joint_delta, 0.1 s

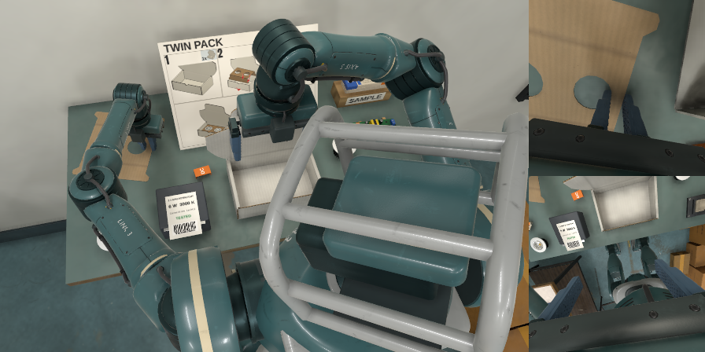R joints 110 -1 -61 94 -66 115 -74, 282 56 395, 0 0 -100, 0 -100 0, 110. L joints 75 32 -87 47 -96 79 -3, 600 313 12, -1 0 -100, -32 -95 0, 19. Torso joints 427. Base. Camera -53 182 930, 46 -16 -87, -24 -97 5

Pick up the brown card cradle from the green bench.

R501500500499500500500500 L514509501517502518508481
